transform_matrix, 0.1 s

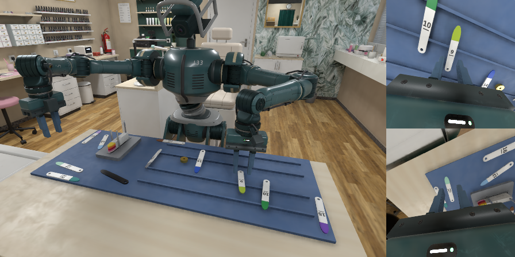R 577 -311 126, -1 0 -100, -99 14 1, 30. L 511 304 50, 7 0 -100, 11 -99 1, 30. Base. Camera 1073 310 442, -87 -25 -43, -27 96 0
right matrix: -0.143 -0.990 -0.008 0.577 -0.990 0.143 0.002 -0.311 -0.001 0.009 -1.000 0.126; gripper: 0.030
left matrix: 0.991 0.113 0.069 0.511 0.113 -0.994 0.002 0.304 0.069 0.006 -0.998 0.050; gripper: 0.030
base: 0.000 0.000 0.000

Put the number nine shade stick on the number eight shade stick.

left matrix: 0.986 0.119 0.117 0.513 0.120 -0.993 0.003 0.304 0.117 0.011 -0.993 0.035
